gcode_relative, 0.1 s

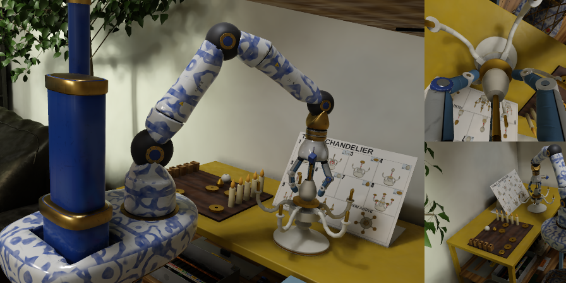R 425 -285 179, 0 0 -100, 10 100 0, 66, tips 0 -41 147, 36 21 147, -35 20 147. Base. Camera -631 -772 582, 75 62 -25, 65 -76 7

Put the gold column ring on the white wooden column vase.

G91 G1 X0.0 Y0.0 Z4.9 A0.0 B0.0 C0.0 S65.9
